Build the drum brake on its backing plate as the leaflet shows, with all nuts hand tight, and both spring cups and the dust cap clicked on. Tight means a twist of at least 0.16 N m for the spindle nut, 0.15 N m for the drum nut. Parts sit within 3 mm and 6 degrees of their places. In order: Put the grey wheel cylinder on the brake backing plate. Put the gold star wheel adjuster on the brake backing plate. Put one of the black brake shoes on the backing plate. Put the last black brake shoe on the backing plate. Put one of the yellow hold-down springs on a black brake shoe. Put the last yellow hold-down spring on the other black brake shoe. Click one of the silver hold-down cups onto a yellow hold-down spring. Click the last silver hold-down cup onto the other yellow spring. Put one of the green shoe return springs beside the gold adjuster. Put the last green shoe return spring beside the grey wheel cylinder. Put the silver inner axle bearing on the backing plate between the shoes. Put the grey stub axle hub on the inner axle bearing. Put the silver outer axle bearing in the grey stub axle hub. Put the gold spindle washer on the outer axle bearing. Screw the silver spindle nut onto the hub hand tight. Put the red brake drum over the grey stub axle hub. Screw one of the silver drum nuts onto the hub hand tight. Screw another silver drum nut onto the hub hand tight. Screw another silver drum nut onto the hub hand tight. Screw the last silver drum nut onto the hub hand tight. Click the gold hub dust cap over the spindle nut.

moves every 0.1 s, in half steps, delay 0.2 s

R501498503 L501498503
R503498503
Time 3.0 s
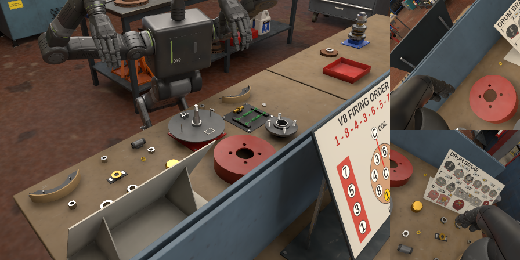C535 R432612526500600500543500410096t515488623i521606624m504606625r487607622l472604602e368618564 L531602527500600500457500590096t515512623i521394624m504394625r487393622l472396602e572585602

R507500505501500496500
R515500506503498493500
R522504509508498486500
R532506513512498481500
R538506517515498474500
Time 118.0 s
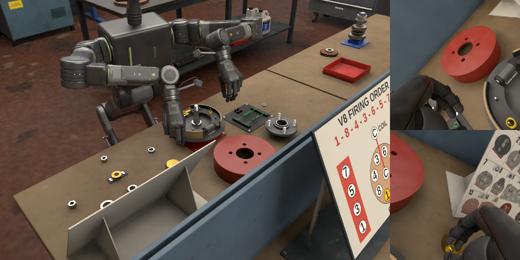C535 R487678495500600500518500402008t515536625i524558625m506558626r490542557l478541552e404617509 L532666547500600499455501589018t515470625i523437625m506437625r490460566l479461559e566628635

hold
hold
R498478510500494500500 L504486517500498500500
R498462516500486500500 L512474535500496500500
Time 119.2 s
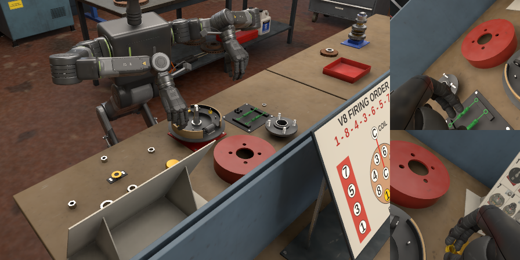C535 R487669506500600499553499415008t515536625i524558625m506558626r490542557l478541552e397614509 L541652568500600499447501585018t515470625i523437625m506437625r490460566l479461559e566625655

R497506544500460500500 L506484522
R498510542501462498500
R498518532501470498500
R498524521502480501500
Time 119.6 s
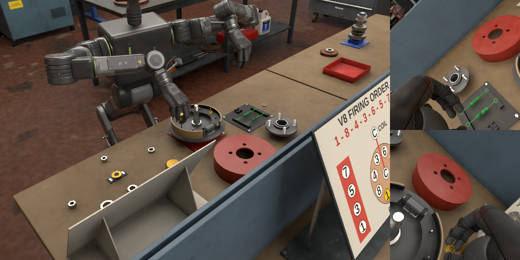C535 R487669515499600499575500434008t515536625i524558625m506558626r490542557l478541552e393615509 L545646576500600499443501582018t515470625i523437625m506437625r490460566l479461559e565625663

R497518512502490501500
hold
R497498501
hold
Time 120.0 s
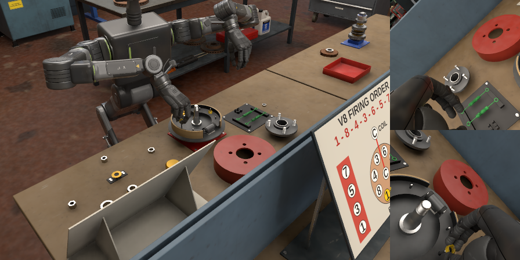C535 R487673520499600500584501446008t515536625i524558625m506558626r490542557l478541552e392618508 L545646576500600499443501582018t515470625i523437625m506437625r490460566l479461559e565625663

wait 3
L496496499
hold
L496498500
hold
hold
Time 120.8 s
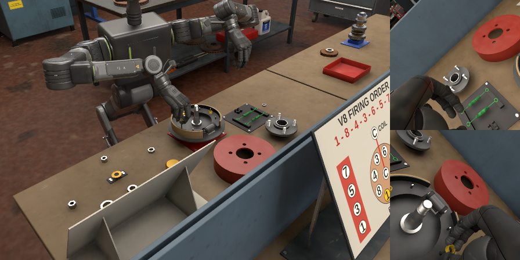C535 R487673520499600500584501446008t515536625i524558625m506558626r490542557l478541552e391618508 L544646576500600499443501582018t515470625i523437625m506437625r490460566l479461559e566625663

hold
R497500501
R498502499499500497500
R498504499
R498508499
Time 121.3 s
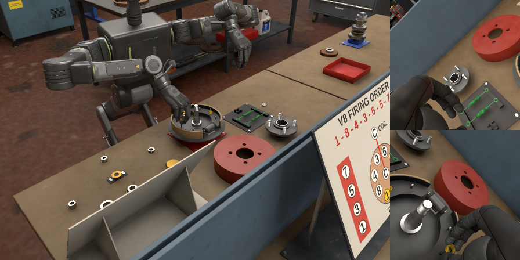C535 R487674520500600500584500446008t515536625i524558625m506558626r490542557l478541552e391618508 L544646576500600499443501582018t515470625i523437625m506437625r490460566l479461559e565625663

R497510501
R497512501
R497510501
R497510501e502498501
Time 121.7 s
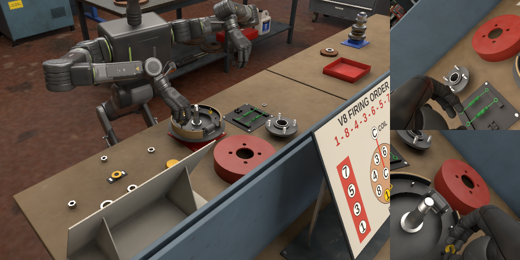C535 R487676520500600500584500446008t515536625i524558625m506558626r490542557l478541552e391619508 L544646576500600499443501582018t515470625i523437625m506437625r490460566l479461559e565625663

R497510501
R499510502
R497512501
R498510499
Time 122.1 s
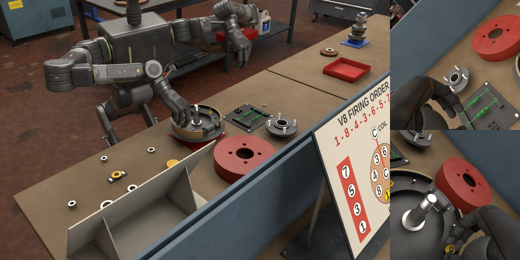C535 R487678520500600500584500446008t515536625i524558625m506558626r490542557l478541552e391619508 L544646576500600499443501582018t515470625i523437625m506437625r490460566l479461559e565624663

R498510499
R497510501
hold
R497498501
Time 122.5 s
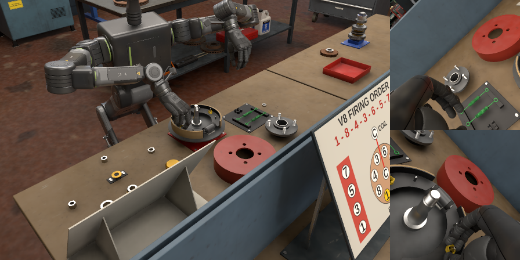C535 R488680520501600500584499446008t515535625i524558625m506558626r490542557l478541552e392621507 L544646576500600499443501582018t515470625i523437625m506437625r490460566l479461559e565624663

hold
hold
hold
hold
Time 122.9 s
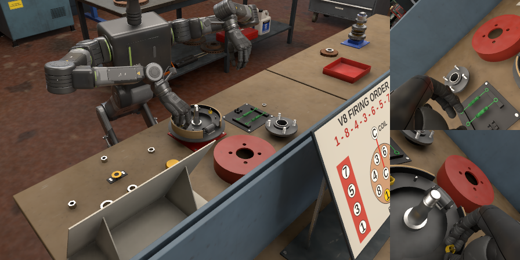C535 R488680520500600500584500446008t515535625i524558625m506558626r490542557l478541552e392621507 L544646576500600499443501582018t515470625i523437625m506437625r490460566l479461559e565624663

hold
Rt501503499i500499500m500497499
Rt500499500i500499500m500499500
Ri500501500m500501500
Rt500499500i500502500m500502500
Rt500498500i500503500m500503500
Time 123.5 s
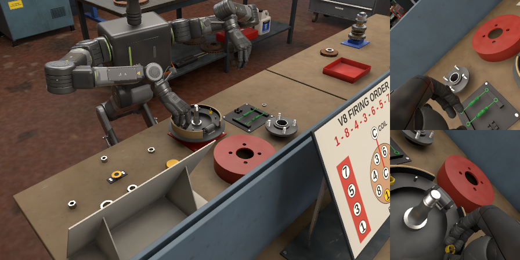C535 R487680520500600500584500446008t515535625i524558626m506558626r490542557l478541552e392621507 L544646576500600499443501582018t515470625i523437625m506437625r490460566l479461559e565624663

Rt500497500i500503500m500503500
Rt500495500i500504500m500504500
Ri500502500
Rt500496500
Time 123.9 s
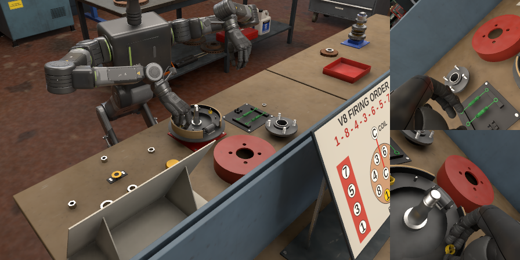C535 R487680520500600500584500446013t515533625i524561626m506561626r490542557l478541552e392621507 L544646576500600499443501582018t515470625i523437625m506437625r490460566l479461559e565624663

hold
R497492501
R497482501
R497470501
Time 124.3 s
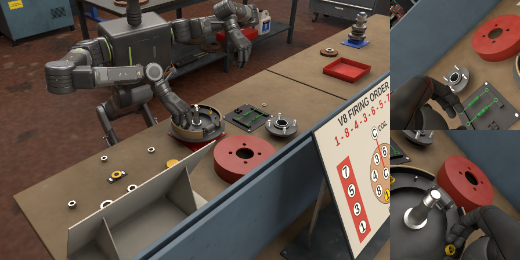C535 R488680520500600500584500446020t515529625i524563626m506564626r490542557l478541552e392621507 L544646576500600499443501582018t515470625i523437625m506437625r490460566l479461559e565624663

R497462501t500501500r500499502l500499502
R497466501t500502500r500499504l500499503
R498480499m500499500
Rt500502500
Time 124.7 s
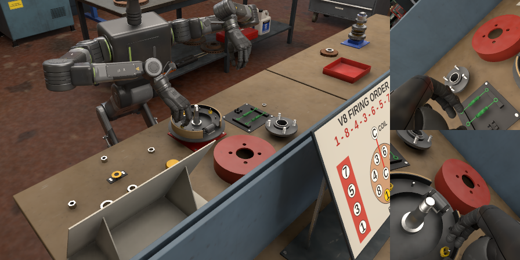C535 R487676520500600500584500446021t515528625i524563626m506564626r490542558l478541552e391619508 L544646576500600499443501582018t515470625i523437625m506437625r490460566l479461559e565624663

R498498499r500500502l501498503
Rr500500502
Rr500500502l500500501
Rt500496501i500506502m500497497r500500502l500501500
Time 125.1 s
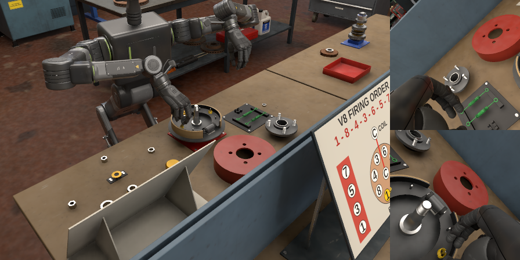C535 R487673520500600500584500446018t515530625i524563626m506563626r490541562l478539556e391618508 L544646576500600499443501582018t515470625i523437625m506437625r490460566l479461559e565624663

Rt499483502i498520503m499486485r500500502
Rt500468501i497532501m499480466r500500502l500501501
Rt500465498i494533496m500488460l500500502
Rt500474496i494522495m501495470r500499501
Ri494510497r500499501
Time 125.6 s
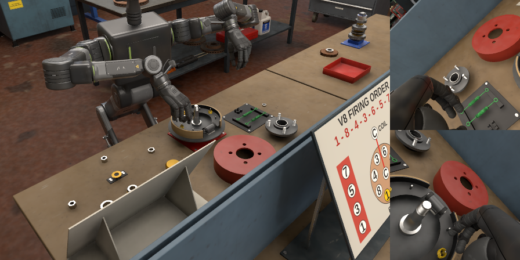C535 R488673520500600500584500446037t515514627i522584629m505548608r490541565l478540557e391618508 L544646576500600499443501582018t515470625i523437625m506437625r490460566l479461559e565624663

Rm500499494l501500501
Ri499502499m500501496
R494498498t501502501i500493502m500501497
R485502483500504500500t500508501i500487501
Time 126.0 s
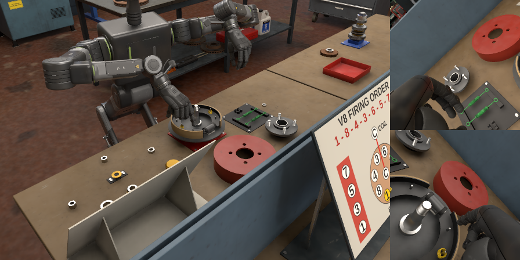C535 R488673520500600500584500446071t515488623i515605624m506543578r490540566l478539559e391618508 L544646576500600499443501582018t515470625i523437625m506437625r490460566l479461559e565624663

R472506463500510500500t500511501i500484497
R456512437500516500500t500513501i500489494e454510501
R444514419500518500500i500490486e438510503
R438514413498520499500i501489486e438514505
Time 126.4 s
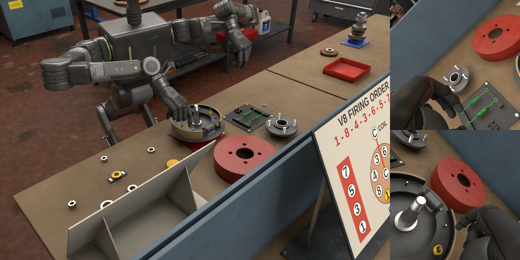C535 R485674517500600500583500444059t515494624i515591625m506544575r490540566l479539559e388619508 L544646576500600499443501582018t515470625i523437625m506437625r490460566l479461559e565624663

R436516412498522499500t500501497i501489490e441518507
R435516409498524499500t500505493i501490496e445520508
R438516408500522500500t501510485i501494499e453514509
R437518410500522500500t501511484i501495500e455514510
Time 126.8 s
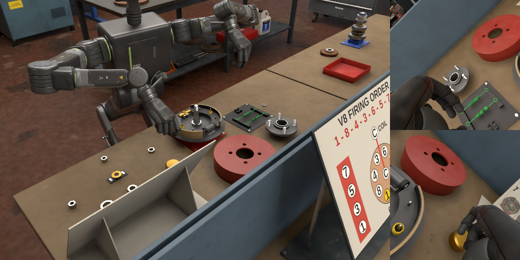C535 R474677500500600499574499433041t515504625i516576609m506544575r490540566l479539559e376622509 L544646576500600499443501582018t515470625i523437625m506437625r490460566l479461559e565625663

R437516410500522500500t500510489e464512509
R437516410498522499500t501509495
R439516411498522499500t501506499
R437516410498522499500t500500499i500497499m500500498r500500499l500500499
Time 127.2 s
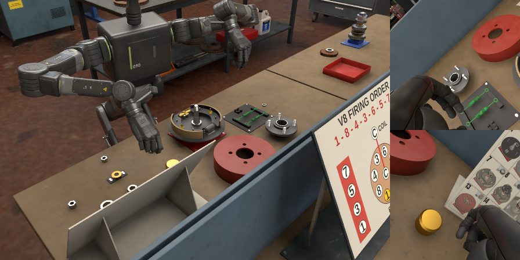C535 R462681481500600499563499422025t516517608i517569608m506544575r490540566l479539559e367624511 L544646576500600499443501582018t515470625i523437625m506437625r490460566l479461559e565624663

R439516411498522499500i500500499m500500499r500501500l500499500
R438516408498522499500t500503500i500501500r500501500e490508503
R438516408497522501500t500503500i500499500r500500499l501500500e497504501
R437516410497522501500t500501500i499501500m500500501r500499500e500506500
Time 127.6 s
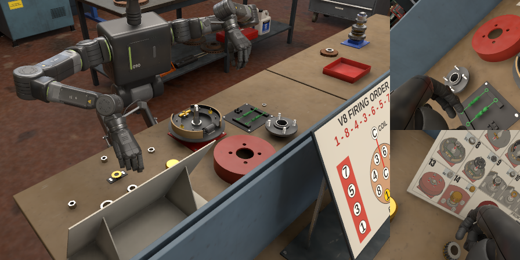C535 R449685463501600499550499414020t516521606i517567607m506544573r490540566l479539559e362628512 L544646576500600499443501582018t515470625i523437625m506437625r490460566l479461559e565624663

R438514413498522499500t500500499i500499500e505508498
R439518411498524499500t501502500i500501500l500500501
R439514409498524499500
R442518414498522499500
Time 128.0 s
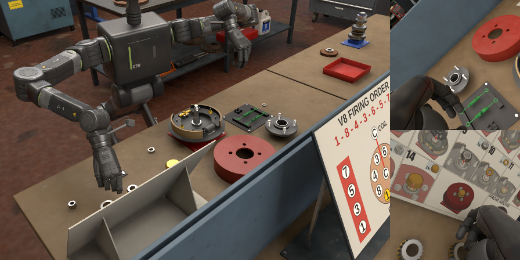C535 R437689444500600498537498407018t516523606i517568608m506544574r490540566l479539559e363629512 L544646576500600499443501582018t515470625i523437625m506437625r490460566l479461559e565624663

R444520419498520499500
R459526441498514499500
R475528464497508501500
R491518486497504501500
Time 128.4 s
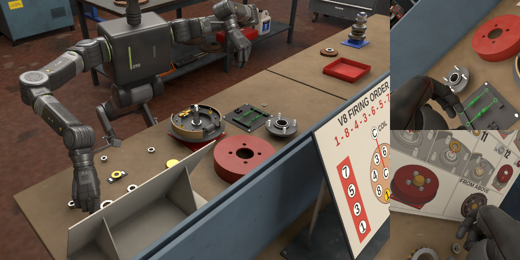C535 R425693426501600498522498402016t517525606i517568608m506544574r490540566l479539560e367633510 L544646576500600499443501582018t515470625i523437625m506437625r490460566l479461559e565624663

hold
R499496502
hold
hold
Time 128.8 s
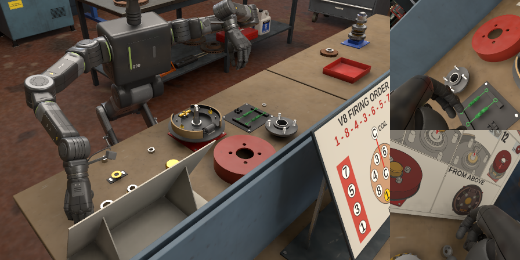C535 R422697421500600497518497402016t517525606i517568608m506544574r490540566l479539560e370635509 L544646576500600499443501582018t515470625i523437625m506437625r490460566l479461559e565624663

hold
hold
R503496503
hold
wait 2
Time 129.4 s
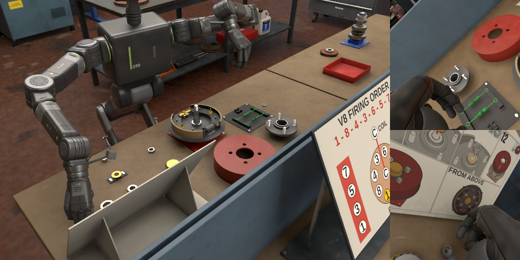C535 R422697422500600497518497402016t517525606i517568608m506544574r490540566l479539560e370635509 L544646576500600499443501582018t515470625i523437625m506437625r490460566l479461559e565624663

R501498503
R501502503
R501508503
R499510502
R499510504
R499510504501502498500
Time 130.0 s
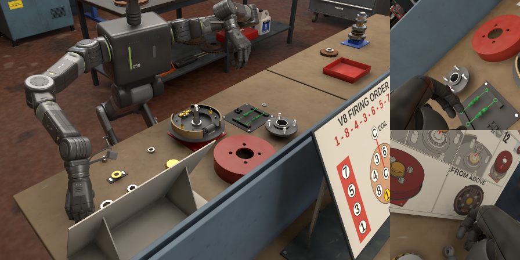C535 R422698422500600497518497402016t517525606i517568608m506544574r490540566l479539560e371635509 L544646576500600499443501582018t515470625i523437625m506437625r490460566l479461559e565624663

R499510504e503500499
R499510502e505498498
R500508500
R499510502
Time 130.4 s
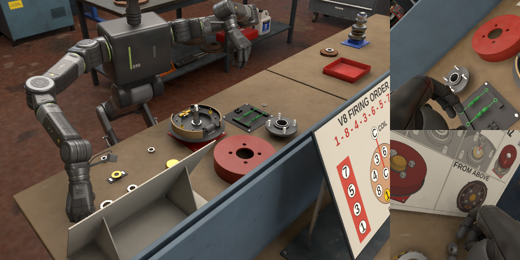C535 R422700422501600498517498402016t517525606i517568608m506544574r490540566l479539560e371636509 L544646576500600499443501582018t515470625i523437625m506437625r490460566l479461559e565624663

R499510502
hold
R499496502
hold
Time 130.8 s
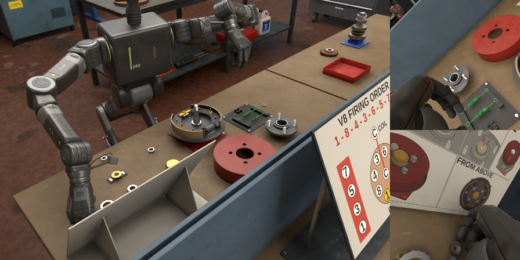C535 R422702422501600498517497402016t517525606i517568608m506544574r490540566l479539560e371636509 L544646576500600499443501582018t515470625i523437625m506437625r490460566l479461559e565624663

hold
hold
hold
hold
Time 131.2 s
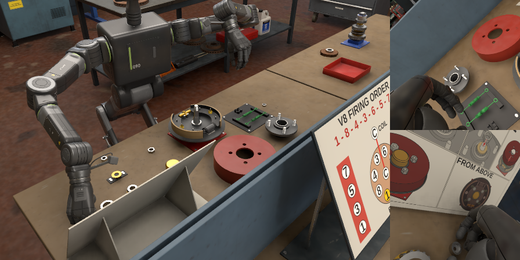C535 R422702422501600498517498402016t517525606i517568607m506544574r490540566l479539560e371636509 L544646576500600500443501582018t515470625i523437625m506437625r490460566l479461559e565624663

R499498502t500503500i500496500
Rt500505500i500495500
hold
Ri501495500
Ri501495500
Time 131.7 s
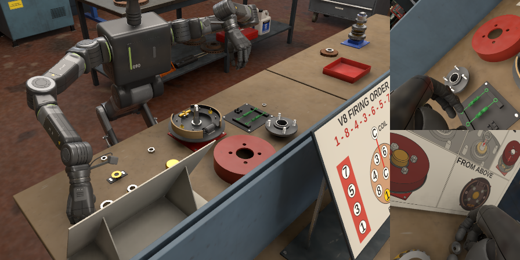C535 R422702422501600498517497402011t517529606i517565608m506544574r490540566l479539560e371636509 L544646576500600499443501582018t515470625i523437625m506437625r490460566l479461559e565624663

Rt500502500i500495500
Rt500501500i500499500
Rt500501499i500498499m500500499r500501499l500500499
R499500502t501502498i501497498m500500497r500500497l500500497
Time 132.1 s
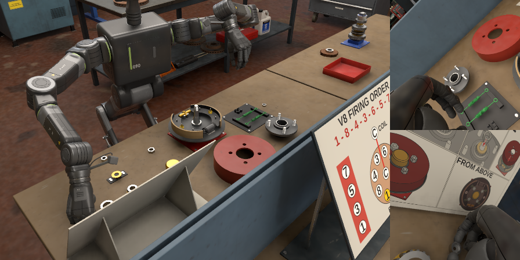C535 R422702422501600498517497402007t517531607i518561608m506544574r490540566l479539560e371636509 L544646576500600499443501582018t515470625i523437625m506437625r490460566l479461559e565624663

Rl501500497
R499500502t500503499i501495499m500500497r500500497
Rm500500497r500500497l501501497
Rm500500497r500500497
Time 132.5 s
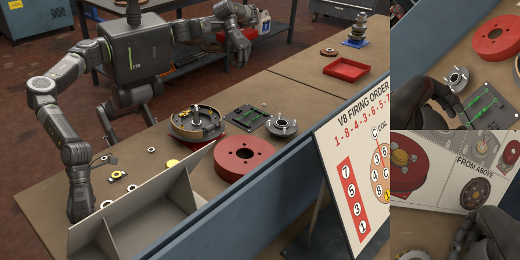C535 R422702422501600498517497402005t518532606i519560607m506544571r490540563l479539557e371637509 L544646576500600499443501582018t515470625i523437625m506437625r490460566l479461559e565624663

R499502502i500496498m500500497r500500497l500500498
Rm500500497l500500498
hold
Rm500501498r500501499l500501499
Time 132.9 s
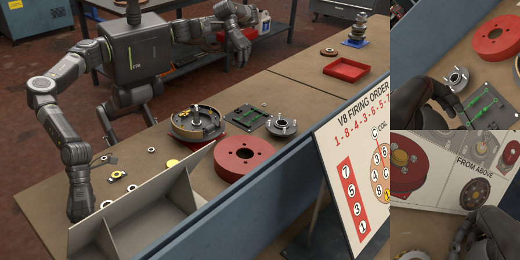C535 R422702422501600497517497402005t518532606i518560608m506544568r490540560l479540554e371637509 L544646576500600499443501582018t515470625i523437625m506437625r490460566l479461559e565624663

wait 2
R499488502m500500499r499501499l500501499
R502478505
R509460514500498500500
R518452531500496500500
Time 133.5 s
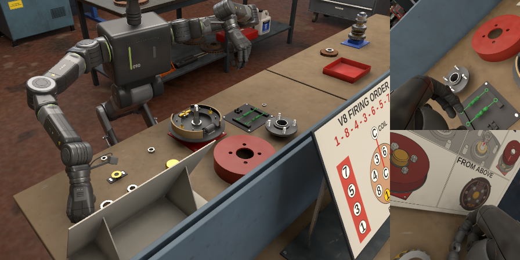C535 R422702422501600498517498402005t518532606i518560608m506545565r490541558l479541553e371637509 L544646576500600499443501582018t515470625i523437625m506437625r490460566l479461559e565624663

R536452555500492500500
R551462578500490500500
R559470590500490500500e477478508
R560476593500490500500e484480507
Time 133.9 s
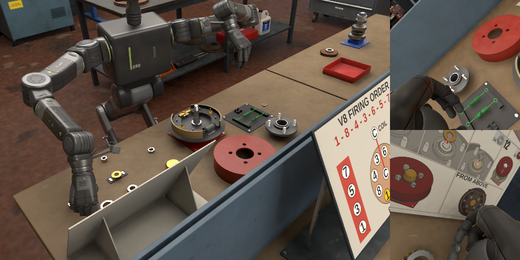C535 R426694427501600498520497402005t518532606i518560608m506545564r490541558l478541552e367633510 L544646576500600499443501582018t515470625i523437625m506437625r490460566l479461559e565624663

R560480593502488501500e495486502
R562482594502488501500e499486502
R560482593500488500500
R562480594500490500500
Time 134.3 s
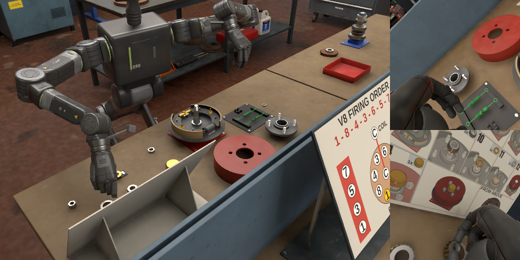C535 R438690445501600497527497404005t518532606i518560608m506545564r490541558l478541552e364629511 L544646576500600499443501582018t515470625i523437625m506437625r490460566l479461559e565625663

R560482593502490501500
R562480594502488501500
R560480593500488500500e533482492
R561480591500488500500
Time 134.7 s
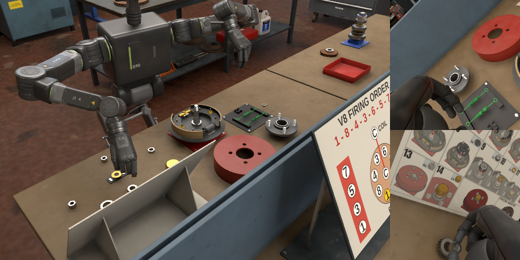C535 R450686464501600497534497406005t518532606i518560608m506545564r490541558l478541552e365627511 L544646576500600499443501582018t515470625i523437625m506437625r490460566l479461559e565624663

R560482593502488501500
R560482593502488501500
R560480593500490500500e559480491
R560480593500490500500
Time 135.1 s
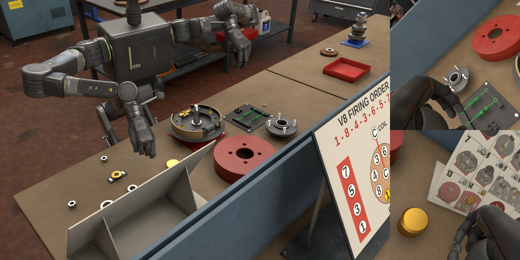C535 R462683482501600497542497409005t518532606i518560608m506545564r490541558l478541552e372624509 L544646576500600499443501582018t515470625i523437625m506437625r490460566l479461559e565624663

R560480593500488500500
R560482593502488501500
R558484588502490501500e575484500
R553488584500490500500e576482504
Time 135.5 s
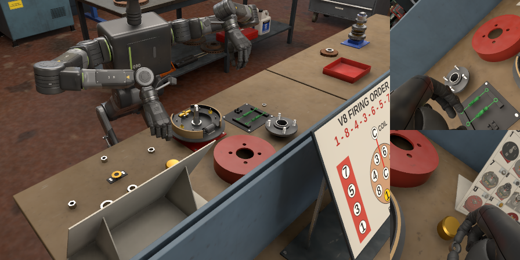C535 R475679501501600497549497413005t518532606i518560608m506545564r490541558l478541552e385621508 L544646576500600499443501582018t515470625i523437625m506437625r490460566l479461559e565624663

R541498566500492500500e561490505
R527508545500494500500e543498504
R511508522e521502502
R501504507
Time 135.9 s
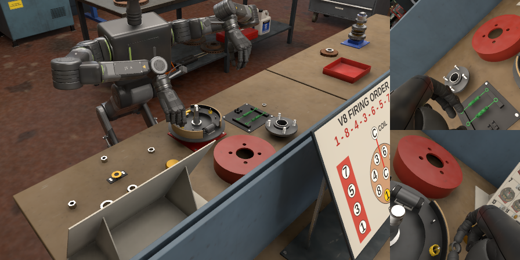C535 R485677517501600497554497416005t518532606i518560608m506545564r490541558l478541552e399618508 L544646576500600499443501582018t515470625i523437625m506437625r490460566l479461559e566625663

hold
R498498499
R497496501501500498500
hold
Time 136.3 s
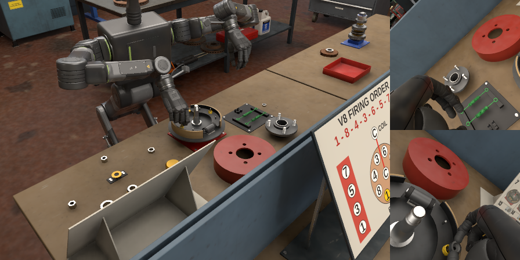C535 R487679520500600497555498417005t518532606i518560608m506545564r490541558l478541552e402618508 L544646576500600499443501582018t515470625i523437625m506437625r490460566l479461559e565624663

R497498501
hold
hold
R496500499
hold
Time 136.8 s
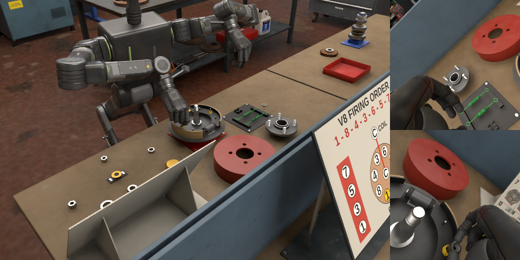C535 R487679520501600498555498417005t518532606i518560608m506545564r490541558l478541552e401618508 L544646576500600499443501582018t515470625i523437625m506437625r490460566l479461559e565624663

hold
hold
Rt499504498i501494497m500500501r500501500
R498500499t499509495i502488494l501499501
R499502497499500497500t501516491i504483490
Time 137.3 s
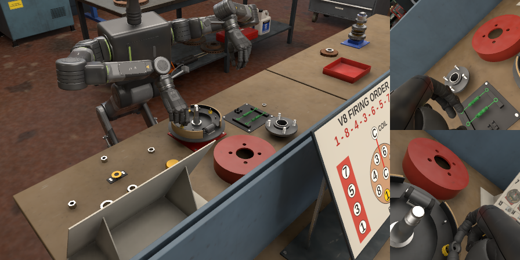C535 R487679519501600498555498417005t518532606i518560608m506545564r490541558l478541552e401619508 L544646576500600499443501582018t515470625i523437625m506437625r490460566l479461559e565624663

R499506497t502517491i504482489m500500499r500501499l500500499
R496510499t502518490i504481488m500500498
R497510501r500501498
R497512501l500501499
